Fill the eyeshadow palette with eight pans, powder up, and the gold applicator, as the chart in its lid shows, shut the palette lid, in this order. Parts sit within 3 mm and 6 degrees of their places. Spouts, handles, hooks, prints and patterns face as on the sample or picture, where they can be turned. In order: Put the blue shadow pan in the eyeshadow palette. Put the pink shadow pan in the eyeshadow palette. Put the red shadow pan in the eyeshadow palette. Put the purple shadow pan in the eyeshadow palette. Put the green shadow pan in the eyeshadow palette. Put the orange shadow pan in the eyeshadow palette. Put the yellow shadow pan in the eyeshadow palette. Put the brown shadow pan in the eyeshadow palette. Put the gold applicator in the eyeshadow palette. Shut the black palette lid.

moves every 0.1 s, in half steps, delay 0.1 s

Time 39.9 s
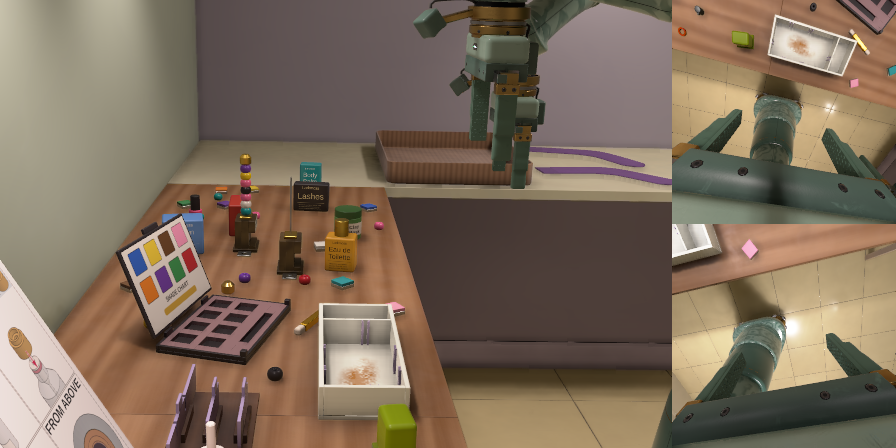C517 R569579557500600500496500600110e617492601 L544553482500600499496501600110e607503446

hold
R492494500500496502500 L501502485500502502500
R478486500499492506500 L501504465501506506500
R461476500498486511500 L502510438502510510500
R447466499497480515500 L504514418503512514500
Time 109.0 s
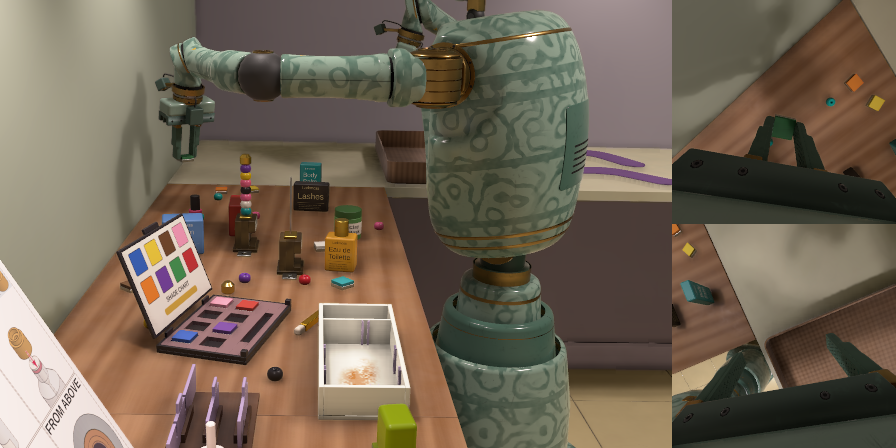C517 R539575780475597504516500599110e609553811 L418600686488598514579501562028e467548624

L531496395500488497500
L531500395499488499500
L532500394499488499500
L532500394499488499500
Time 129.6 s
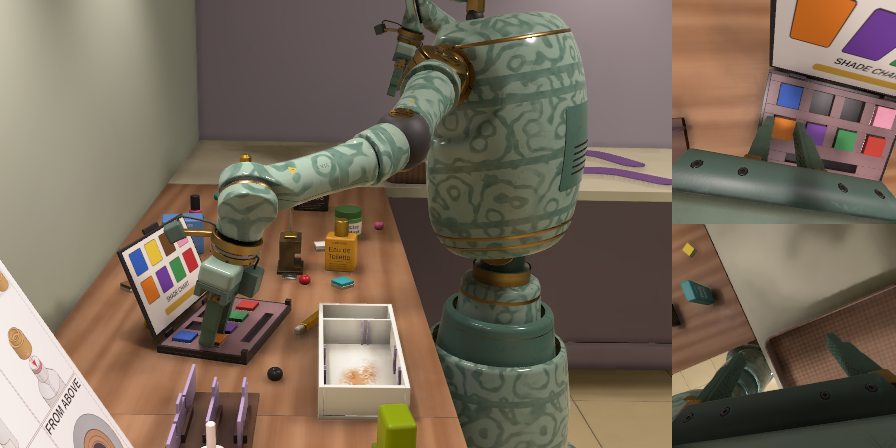C517 R539575780475597504516500599110e609553811 L458628509475597507526500597028e525563553

hold
hold
L500498500500500500510
L500498500500500500504
hold
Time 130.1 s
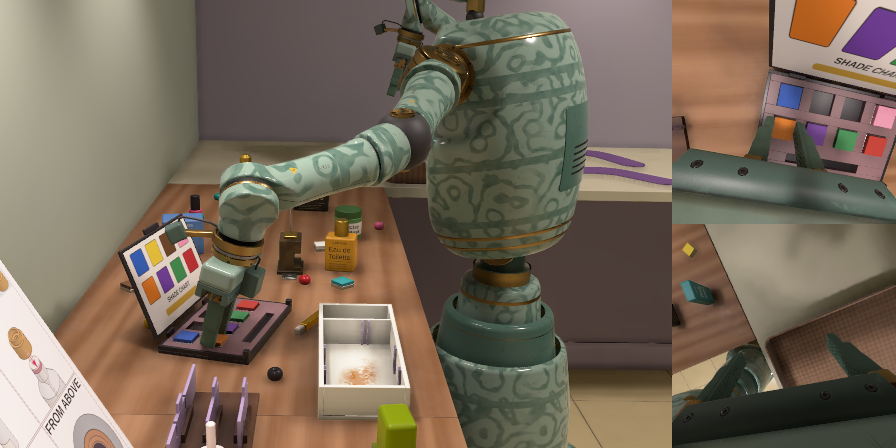C517 R539575780475597504516500599110e609553811 L459628509475597507525500597038e526564553

hold
L500490500
L500470500
L500446500
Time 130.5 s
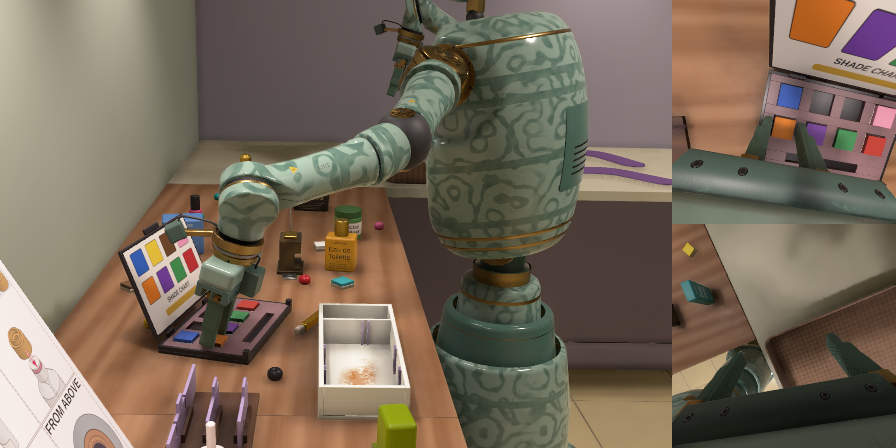C517 R539575780475597504516500599110e609553811 L459627509475597507526500597032e526563553

L501424501
L500408508500500500506
L499402520e519478494
L493418545500496500500
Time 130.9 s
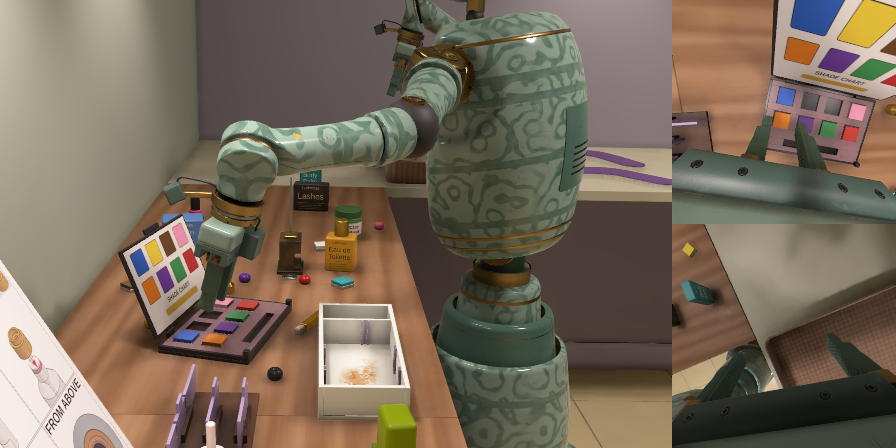C517 R539575780475597504516500599110e609553811 L459612510475597507525500597038e529558551

L487444575500492500500
L487470597501490499500
L485488607501490499500
L485498610503490497500e517494498
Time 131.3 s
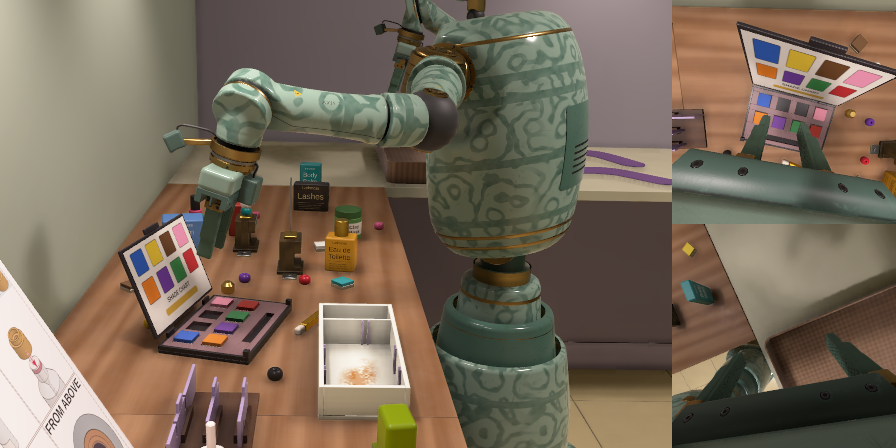C517 R539575780475597504516500599110e609553811 L456599524475597505520501598038e536555550

L485502610503490497500e504494499
L483502611501490499500e497492500
L483502611501492499500e487490501
L483500611504492499500e477486502
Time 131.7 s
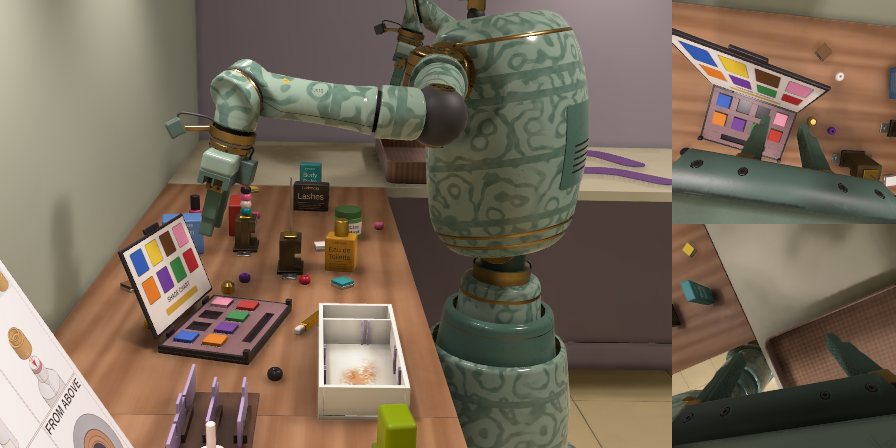C517 R539575780475597504516500599110e609553811 L453599547476597502513501599038e538553549

L485500610504490499500e466486504
L485500610501490499500e462488506
L483500611501490499500e453490508
L485500610501490499500e446490512
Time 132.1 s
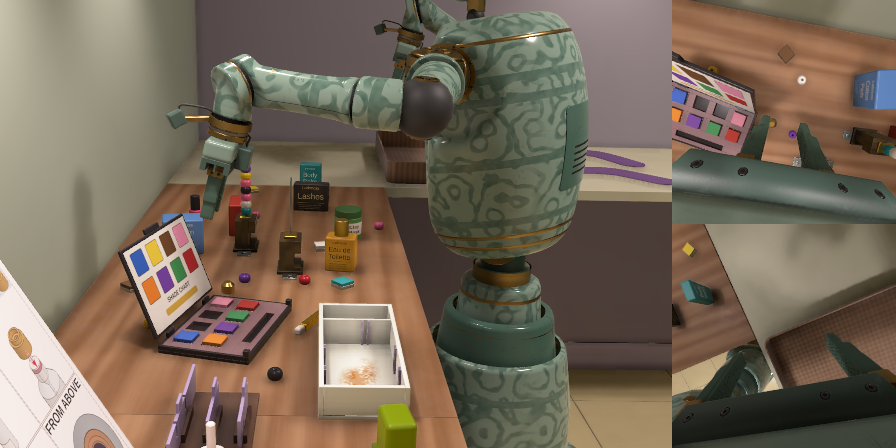C517 R539575780475597504516500599110e609553811 L449599570476597501506500600038e531550550

L486500606501492499500
L486500606501492499500
L486498608501490499500
L489498609501490499500
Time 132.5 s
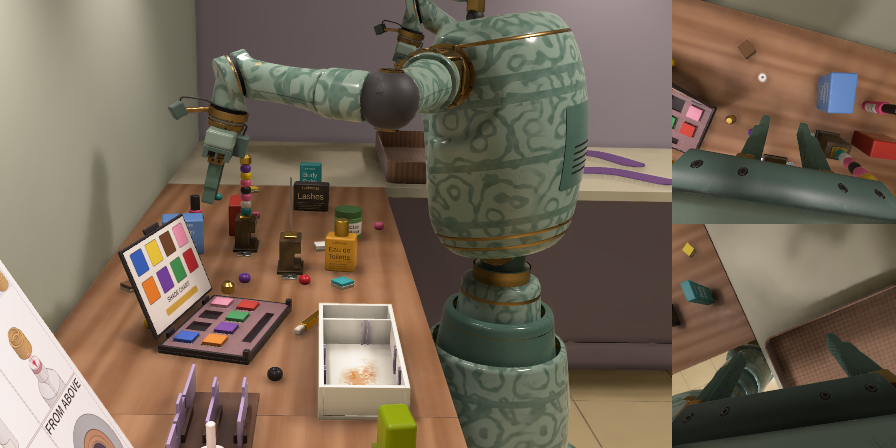C517 R539575780475597504516500599110e609553811 L445599594477597500498500600038e518548554

L492500606501490499500
L495500606501490499500
L496498607501490499500
L498498606501490499500e424496560
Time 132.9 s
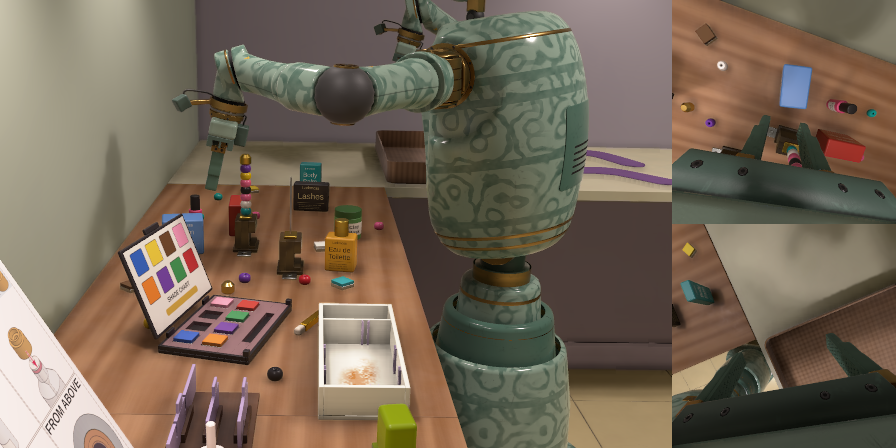C517 R539575780475597504516500599110e609553811 L443599617478598499491499600038e501548563

L500500609501490499500e425494570
L500498609500490500500
L503500606500490500500
L505498608501490499500
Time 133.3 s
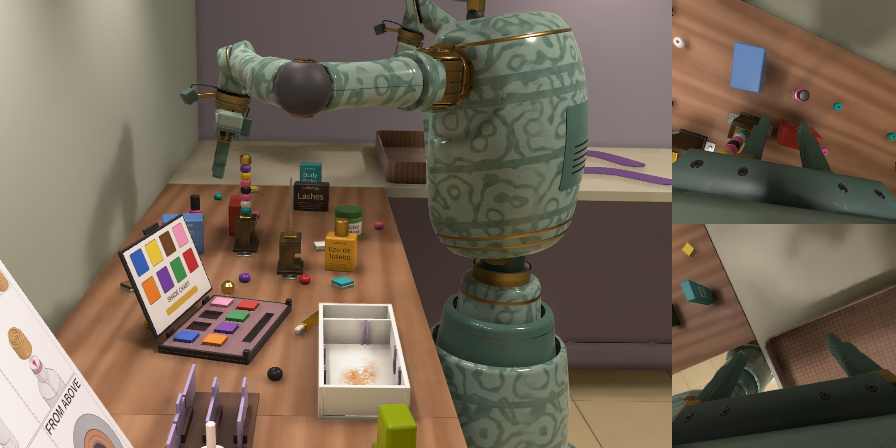C517 R539575780475597504516500599110e609553811 L443599641479598497483499599038e485547577

L506498606501490499500
L508498608501492499500
L509498606501492499500
L509498606501490499500
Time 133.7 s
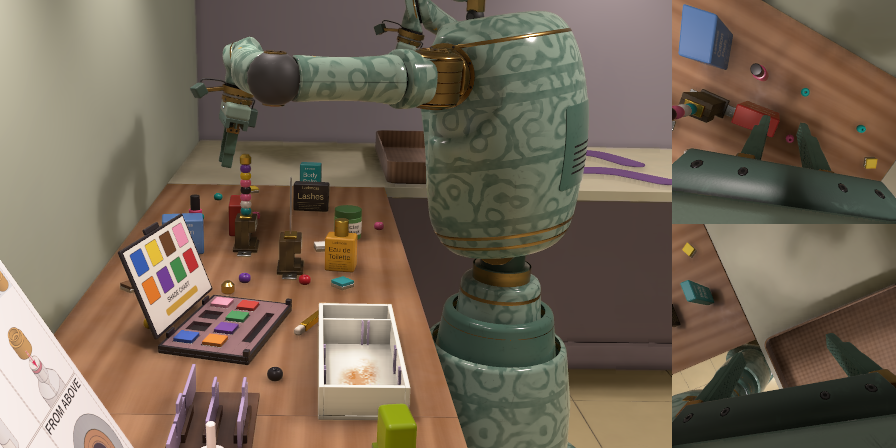C517 R539575780475597504516500599110e609553811 L444598664481598496476500597038e473546597

L509500606500490500500
L508500608500490500500
L508498608501490499500
L508498608503490500500
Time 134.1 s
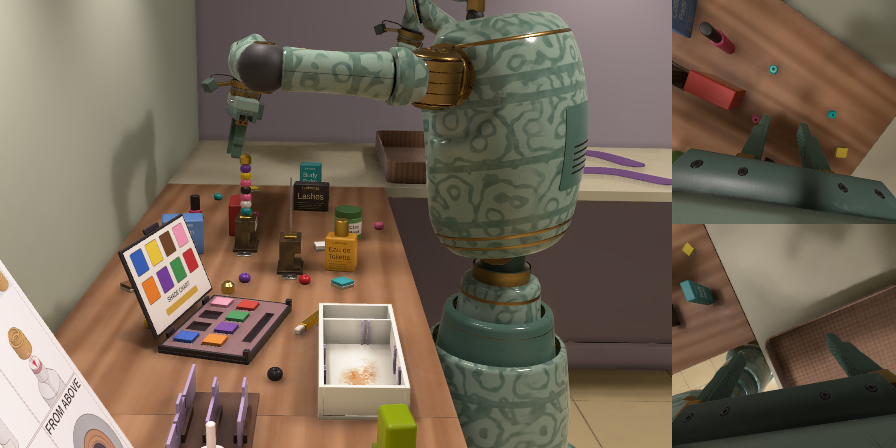C517 R539575780475597504516500599110e609553811 L445599688482598494468500595038e468543620

L509498606503492500500
L509500606501492499500
L508502608501490499500
L506510598503490500500
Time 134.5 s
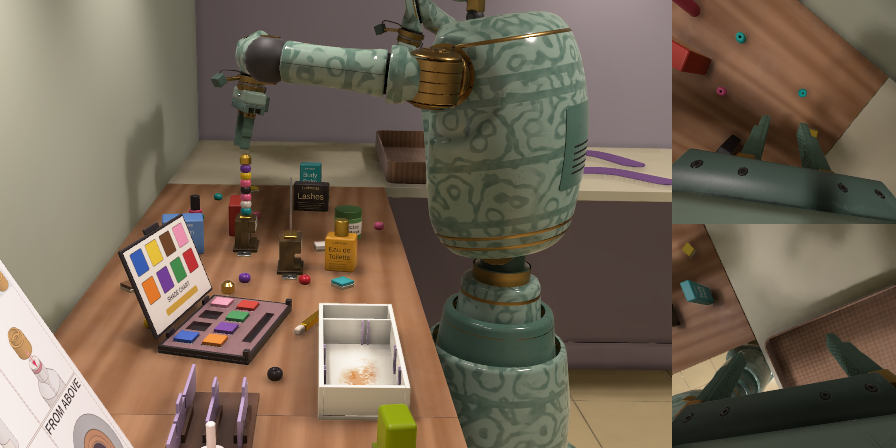C517 R539575780475597504516500599110e609553811 L447598712484598493462501592038e469542645

L506524579503492500500
L502538558501494501500
L500548538501498501500
L501540521
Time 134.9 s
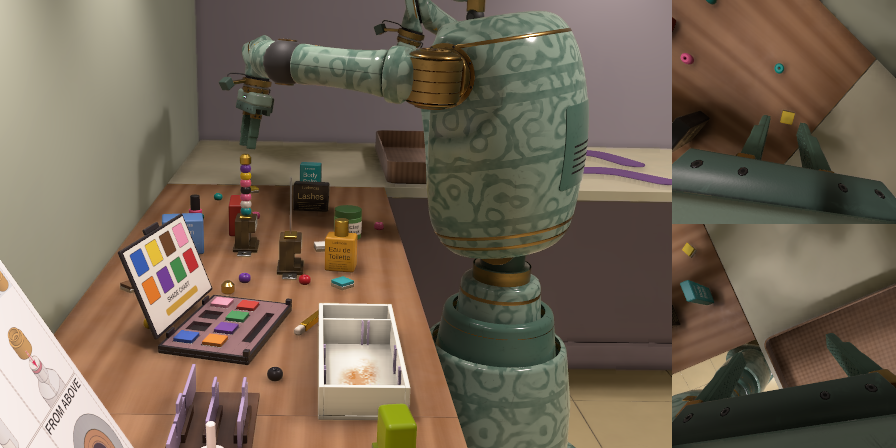C517 R539575780475597504516500599110e609553811 L448603729485598492455501589038e476546664

L498520507
hold
hold
hold
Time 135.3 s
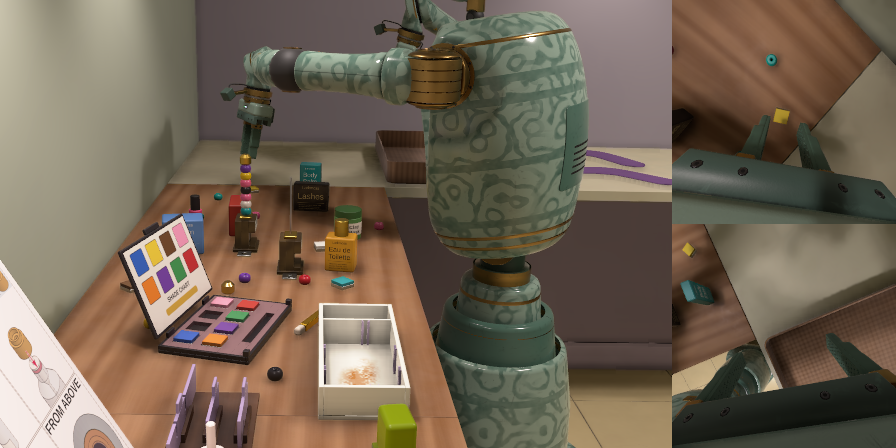C517 R539575780475597504516500599110e609553811 L448609732484598492456500590038e478550668

hold
hold
L500498497
L499498499
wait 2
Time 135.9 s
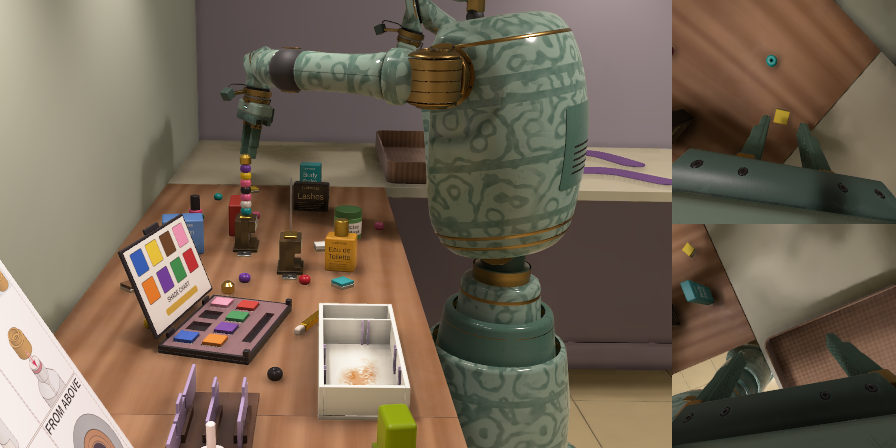C517 R539575780475597504516500599110e609553811 L448609732484598493456500590038e478550667

hold
L504524502
L507550502
L504554502
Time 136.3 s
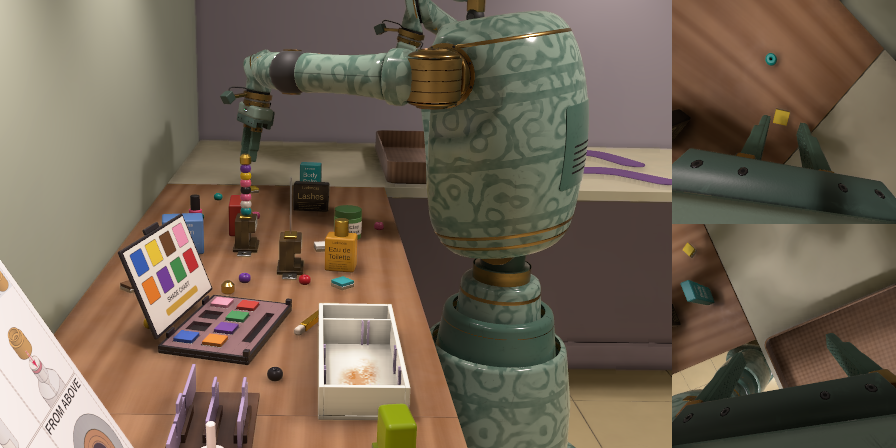C517 R539575780475597504516500599110e609553811 L448612732484598492456500590038e478551668

L503542500
L501522499
hold
hold
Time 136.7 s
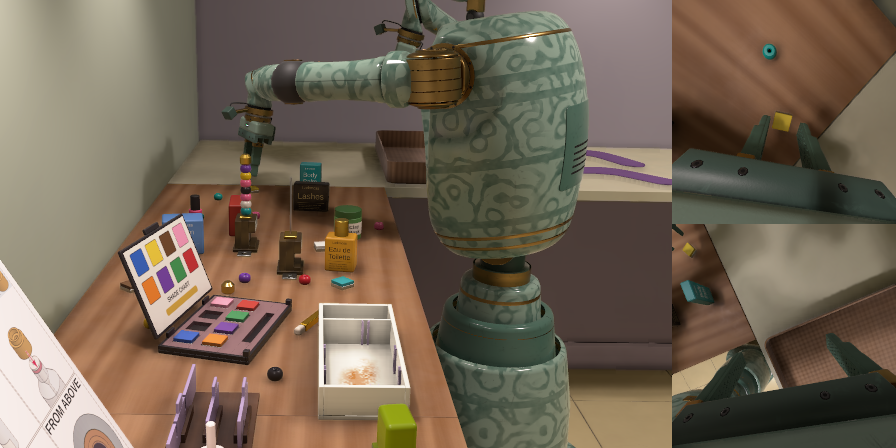C517 R539575780475597504516500599110e609553811 L449620733484598492456500590038e479556669

hold
L503516500
L504530502
L504534502
L504528502
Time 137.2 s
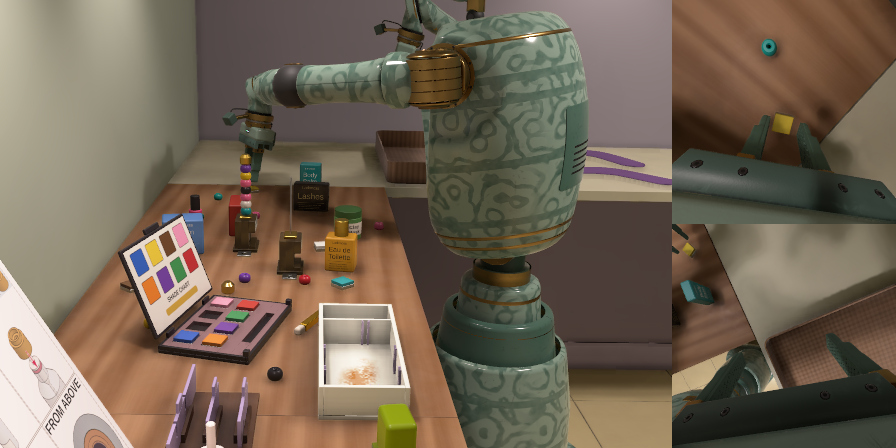C517 R539575780475597504516500599110e609553811 L449624733484598492456500590038e480558669

L503526500
L500520500
L501512499
hold
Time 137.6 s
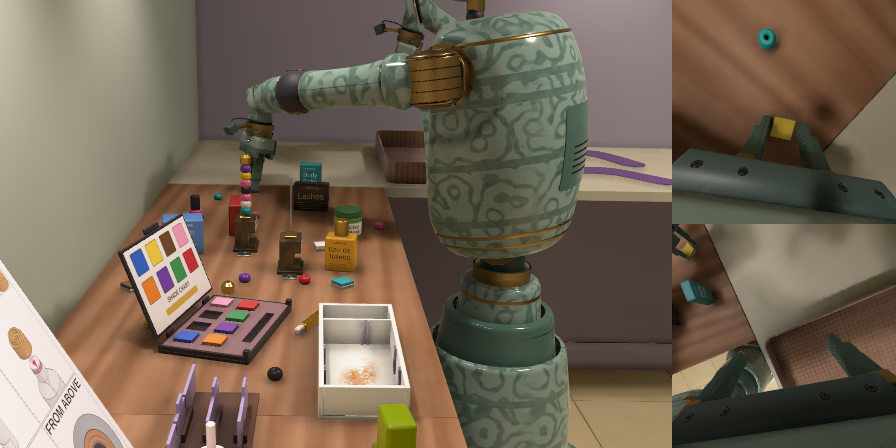C517 R539575780475597504516500599110e609553811 L449629733484598492456500590038e481561670

hold
L500498500500502500485
hold
hold
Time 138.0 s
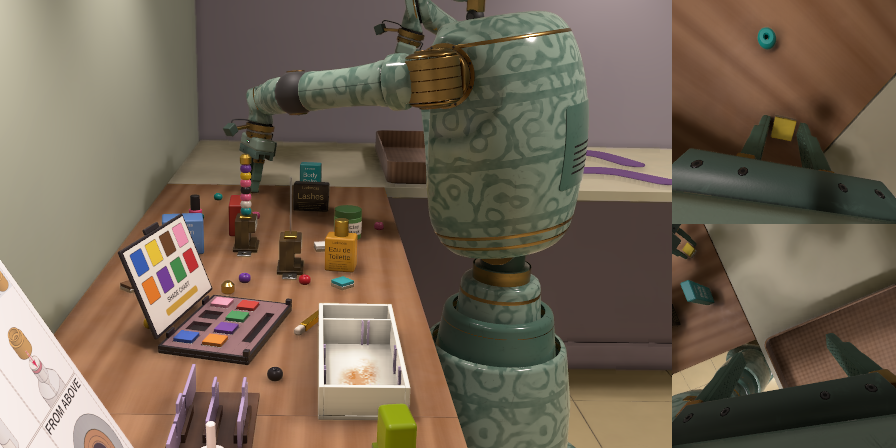C517 R539575780475597504516500599110e609553811 L449630733484598492456500590028e481562670

hold
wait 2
L501474499
L501448499
L499420499
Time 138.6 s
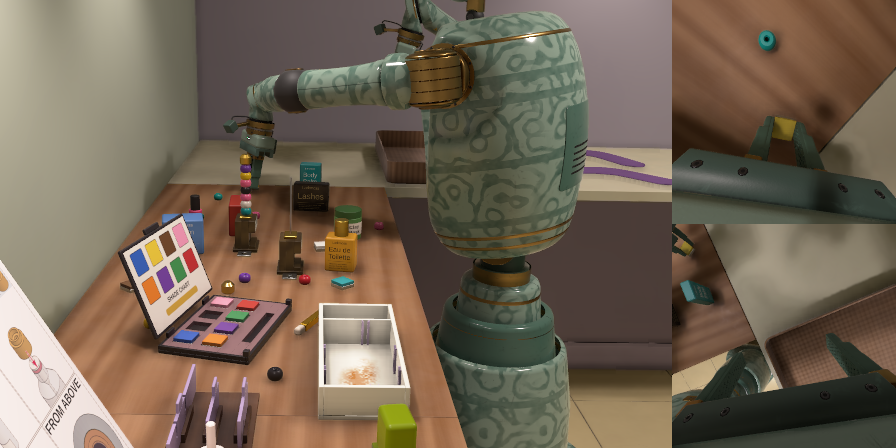C517 R539575780475597504516500599110e609553811 L449626733484598493457500590028e480561669

L502402496
L506396480
L511404459
L517434430499506499500
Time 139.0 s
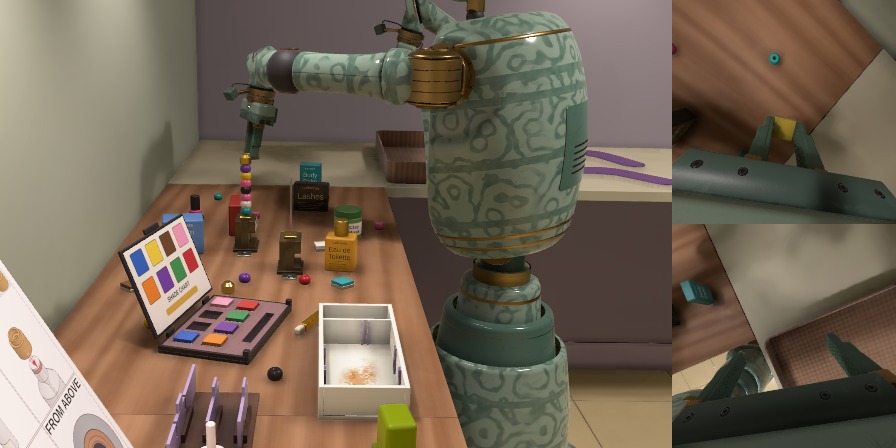C517 R539575780475597504516500599110e609553811 L450606730484598493457499590028e477550665

L522462406499510499500
L525484395499510499500
L528496392499510499500
L528502389499510499500
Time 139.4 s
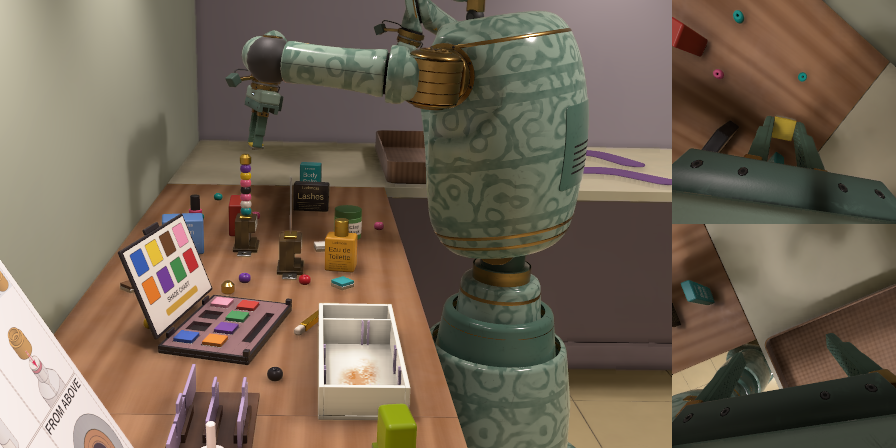C517 R539575780474597504516500599110e609553811 L455598711483598495463499593028e469543645

L528502389497510497500
L529502391497510497500
L528500392499510499500
L528500392499510499500
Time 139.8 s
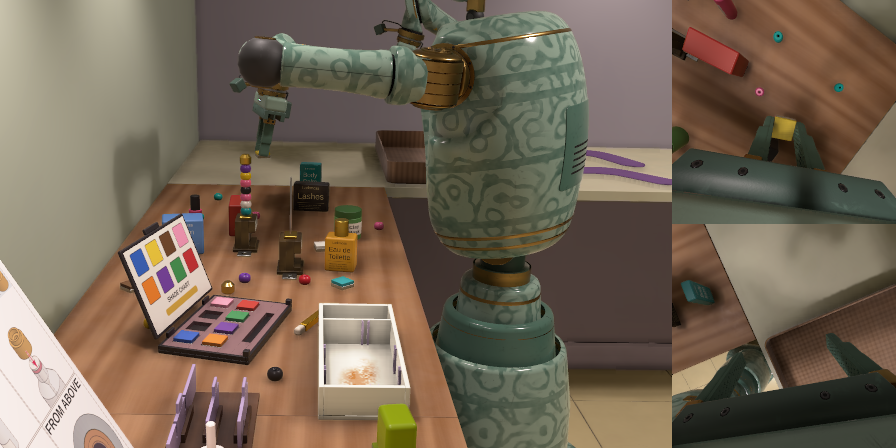C517 R539575780474597504516500599110e609553811 L461599688483598496470499595028e468542621

L529502391499510499500
L528502389499510499500
L526502391499510499500
L525500389499510499500
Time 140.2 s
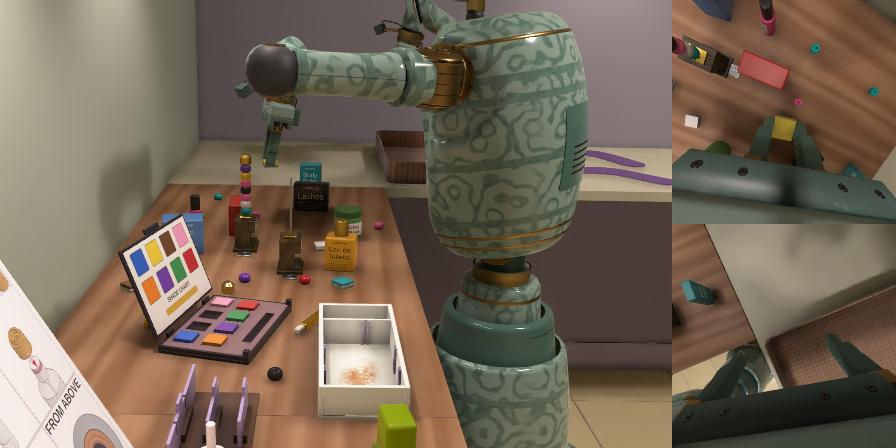C517 R539575780474597504516500599110e609553811 L466599664482598497478499597028e474543597

L521500390499510499500
L518502390497510500500
L514502389497510500500
L508500388499510499500
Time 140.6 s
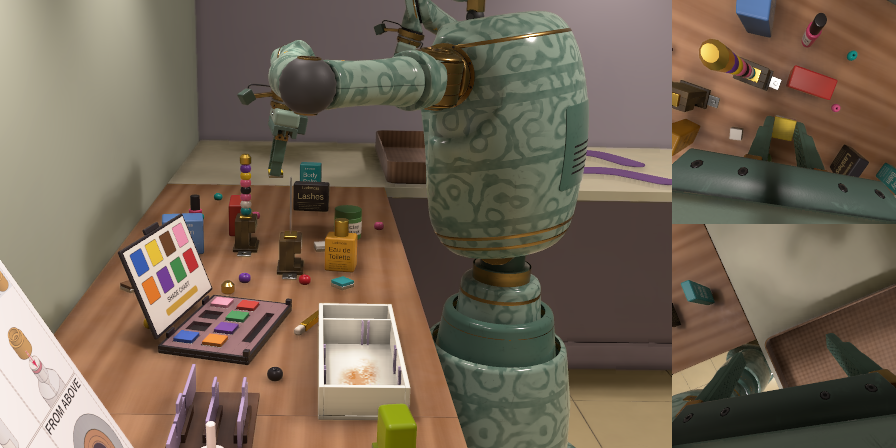C517 R539575780474597504516500599110e609553811 L471599641482598498485499599028e489546573

L505500388499510499500
L501502390499510499500
L495502389497510500500
L490500389499510501500e602520465
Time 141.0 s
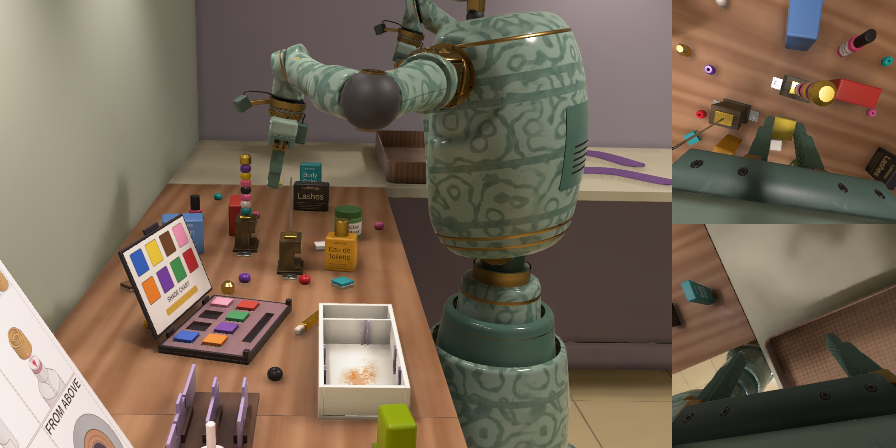C517 R539575780474597504516500599110e609553811 L471599617483599500493499600028e513549556

L486500388499510501500e593524476
L483500390500510500500e573522487
L478500392499510499500e560520491
L476500392497510500500e543520496
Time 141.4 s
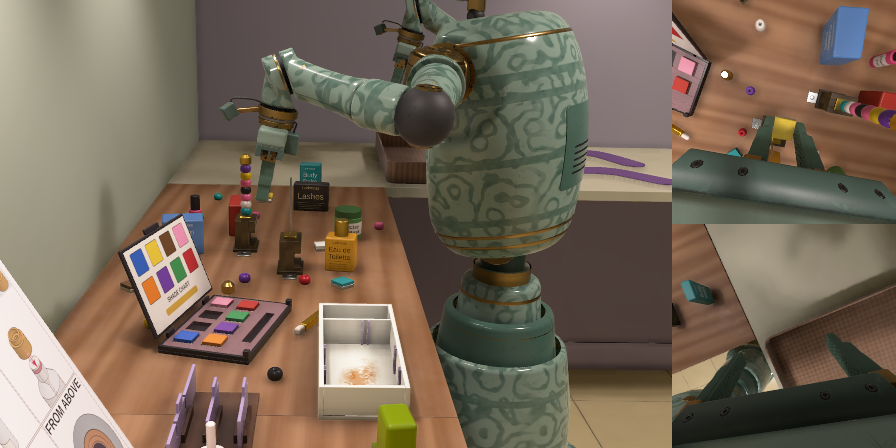C517 R539575780474597504516500599110e609553811 L468599593483598501501499600028e533554550

L477500390499510501500e533524500
L476498392499510501500e520518501
L476498392499510501500e507516502
L476498392499510501500e496514501
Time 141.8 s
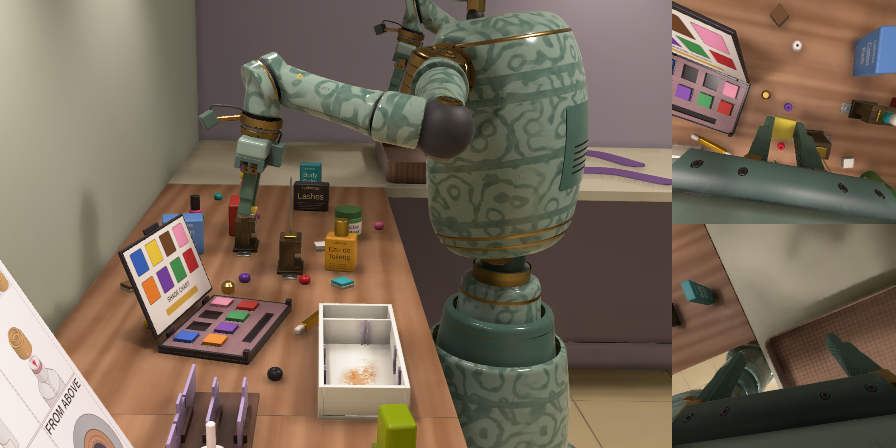C517 R539575780474597504516500599110e609553811 L463599570483598503509499600028e541558550

L474500390497510500500e486510502
L474500390497508500500e476506503
L474500390499508501500e469508505
L474502393499510501500e462502506
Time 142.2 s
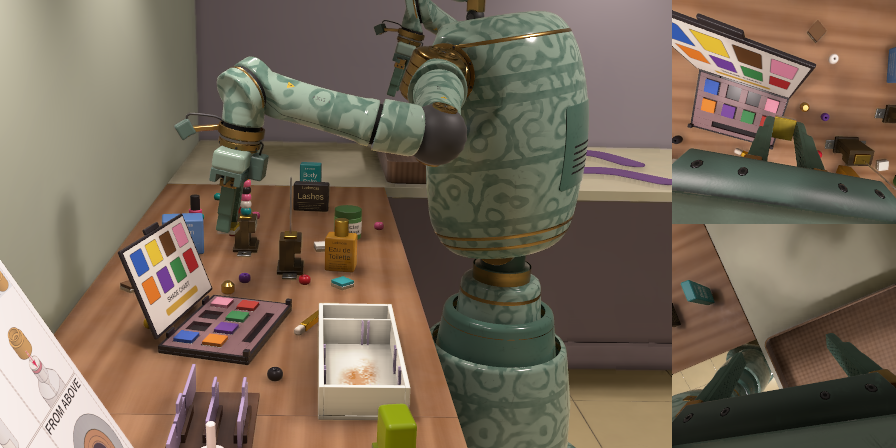C517 R539575780474597504516500599110e609553811 L458599547483599504516499599028e538561550

L477508399496510501500e453496505
L480518417496508501500e460498507
L485530440499506501500e469502507
L489538459499504501500e479504506
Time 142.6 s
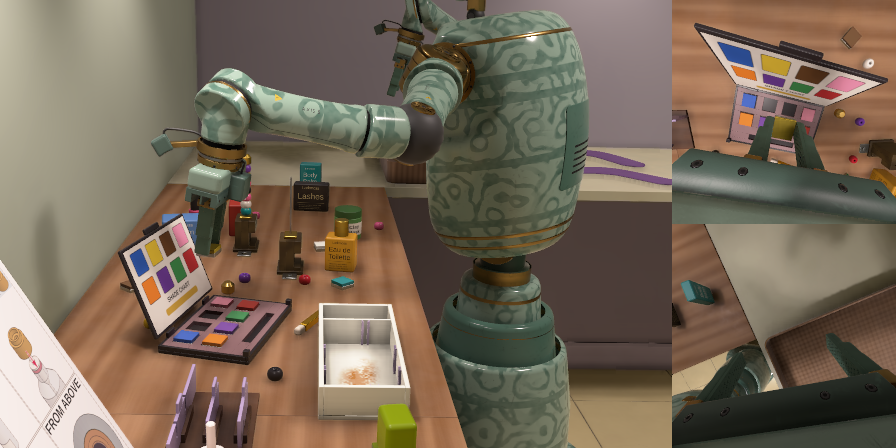C517 R539575780474597504516500599110e610553811 L454602527483598505523499597028e530561552

L492542474e486510505
L495544486
L497548491
L500548497
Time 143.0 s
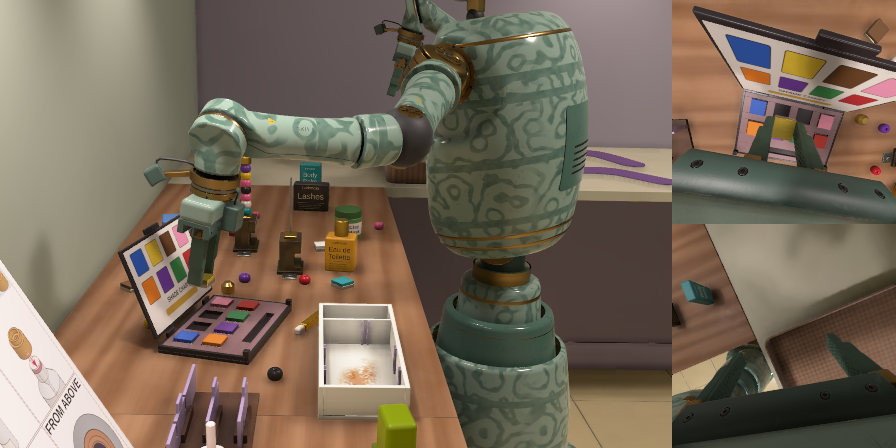C517 R539575780475597504516500599110e609553811 L453612522483598505524499597028e526562553

L500544500
L500528500
hold
hold
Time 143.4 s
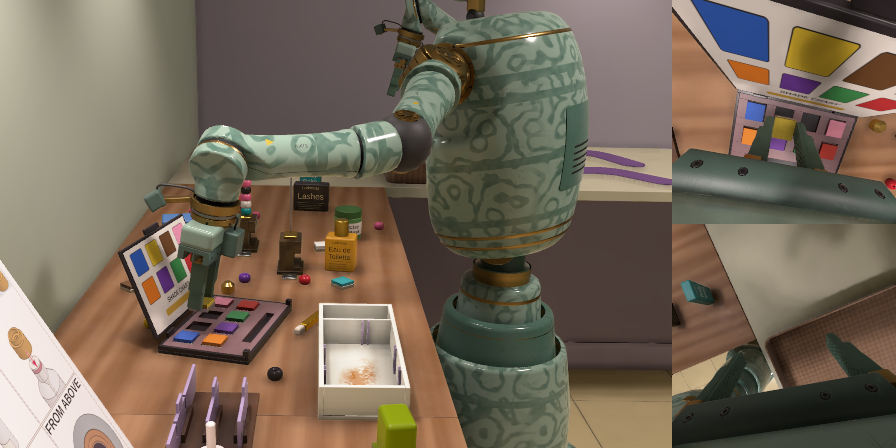C517 R539575780475597504516500599110e609553811 L452620522483598505524500597028e526564553

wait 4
L501498501
hold
hold
hold
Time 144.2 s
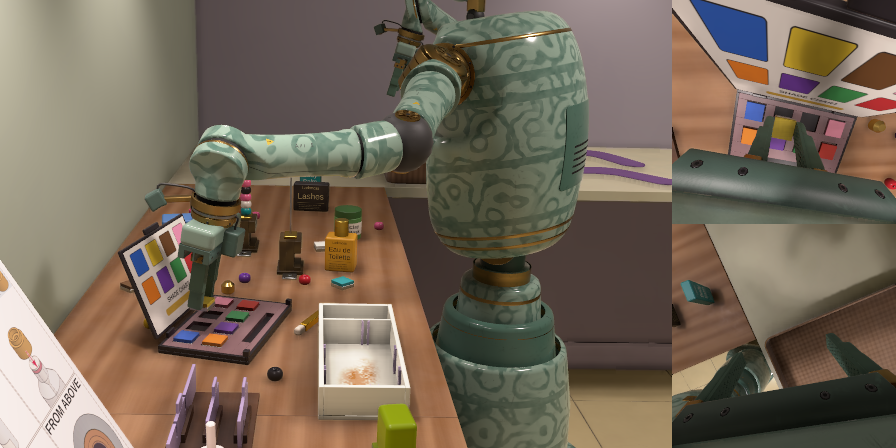C517 R539575780475597504516500599110e609553811 L453620522483598504524500597028e526564553

L497516500
L494528500
L496520498
hold
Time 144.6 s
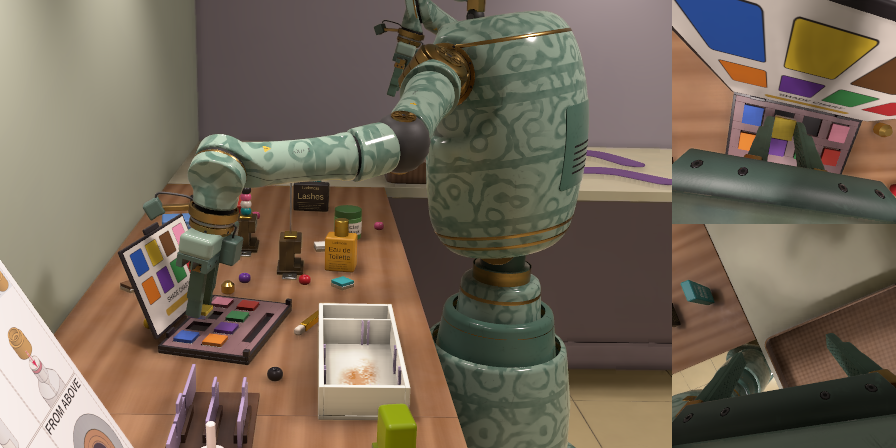C517 R539575780475597504516500599110e609553811 L452624522483598505524500597028e525565554

hold
hold
L501506501
L501512501
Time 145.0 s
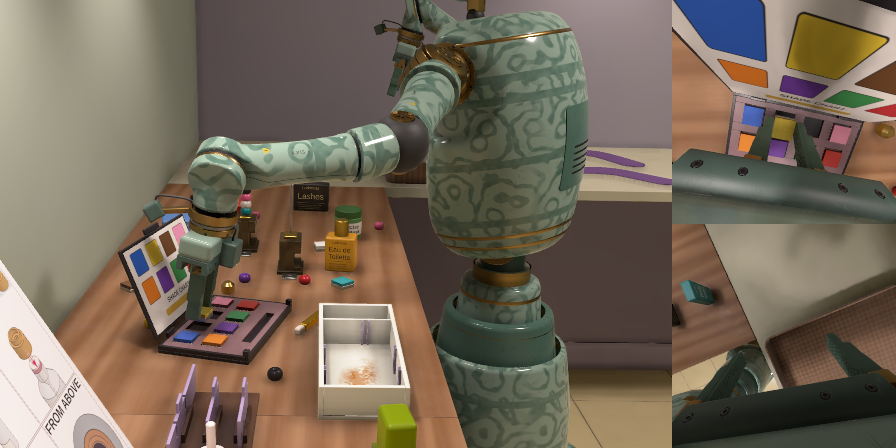C517 R539575780475597504516500599110e609553811 L452624522483598504524500597028e525565554

L500512500e501510504
L500508500
L499508501
L497508500
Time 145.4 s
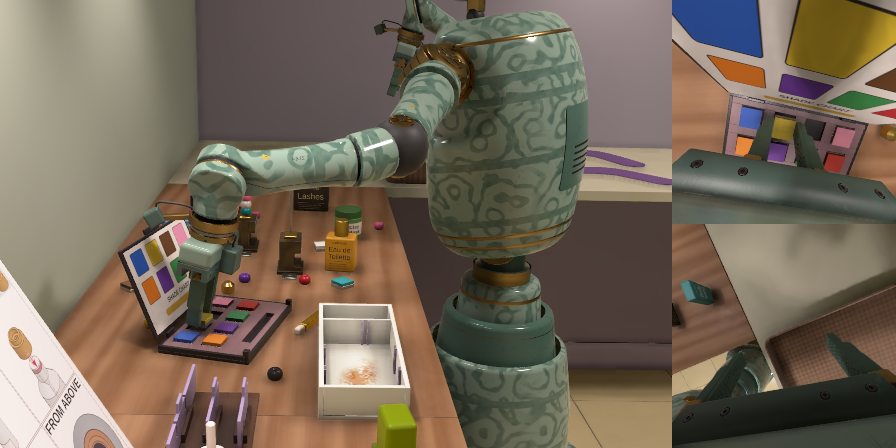C517 R539575780475597504516500599110e609553811 L452627523483598505524500597028e525566554

L499508499
L500506500
L501504501
hold
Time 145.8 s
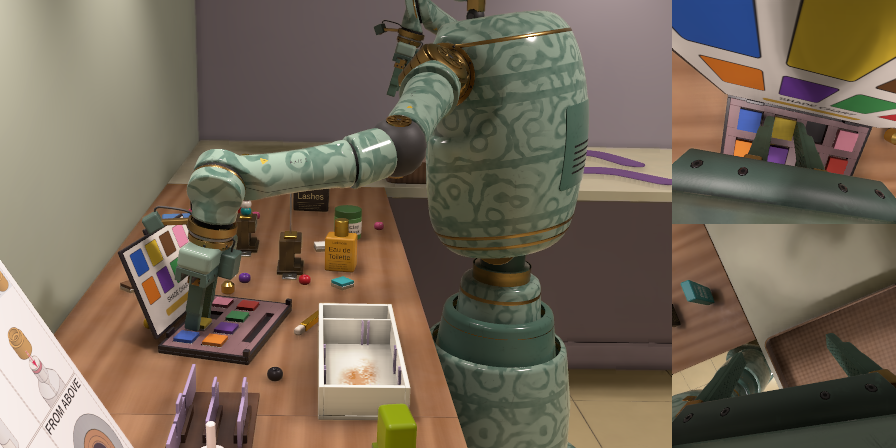C517 R539575780475597504516500599110e609553811 L451628523483598504524500597028e524566554

hold
hold
L501498499500500500510
L501498499500500500504
hold
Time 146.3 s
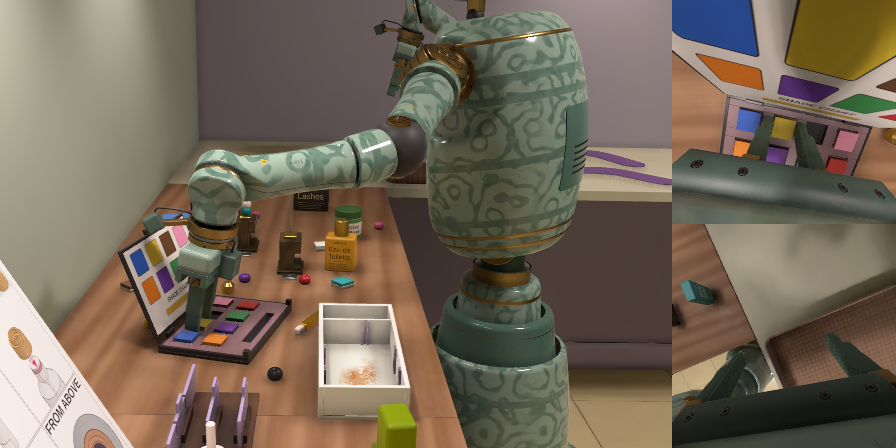C517 R539575780475597504516500599110e609553811 L451628523483598505524500597038e524566554

hold
L500490500
L500472500
L501450501
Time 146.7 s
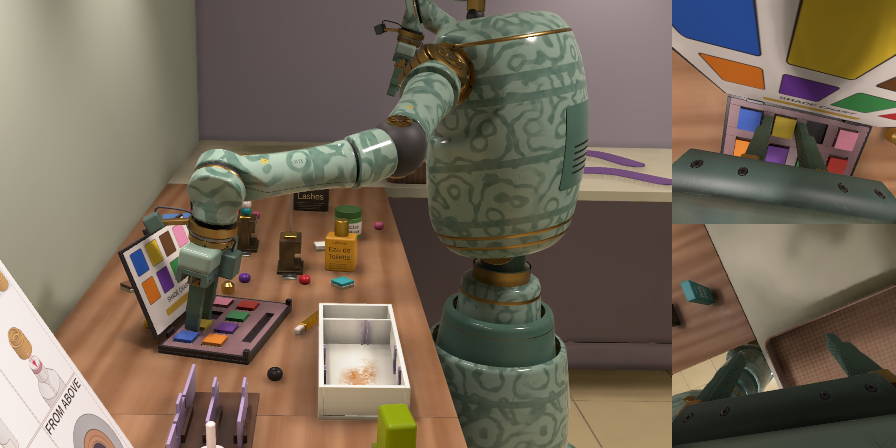C517 R539575780475597504516500599110e609553811 L451628523483598505524500597032e524566554

L501428501
L501422507499500499506
L501434518500498500500e507492496
L504452534500492500500
